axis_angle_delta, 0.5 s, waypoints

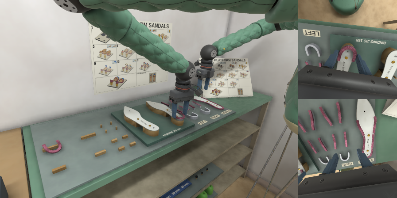R 570 -324 131, 0 1 -100, -19 -98 -1, 58. L 540 -33 77, 0 0 -100, 31 95 0, 55. Camera 172 621 441, 61 -70 -37, -74 -67 4

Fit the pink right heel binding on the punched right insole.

right position: -0.1 0.0 0.0; rotation: -0.34 0.07 0.94 0.8
left position: -0.1 0.0 -1.2; gripper: 4.6
